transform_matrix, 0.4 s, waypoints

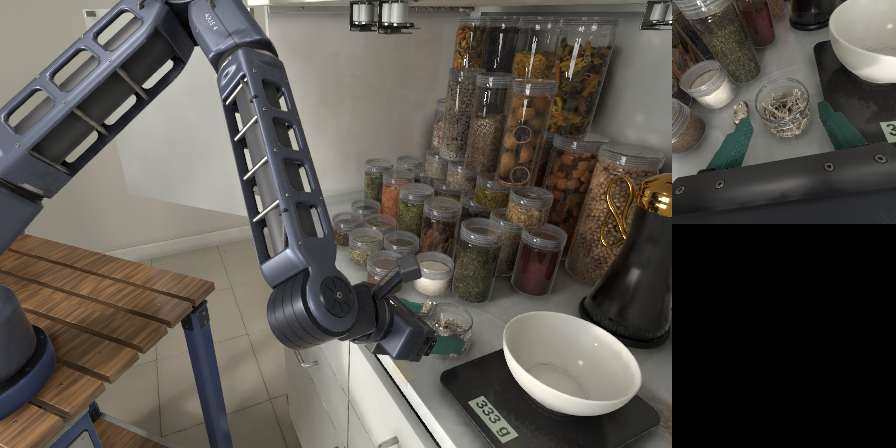R 782 184 47, 54 67 -50, 78 -63 1, 79. Camera 818 -293 453, -33 83 -46, 93 37 0
matrix: 0.310 0.780 0.544 0.782 0.396 -0.626 0.672 0.184 0.864 0.007 -0.503 0.047; gripper: 0.079

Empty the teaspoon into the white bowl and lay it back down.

matrix: 0.363 0.733 0.575 0.722 0.396 -0.680 0.617 0.214 0.843 0.004 -0.537 0.042; gripper: 0.024
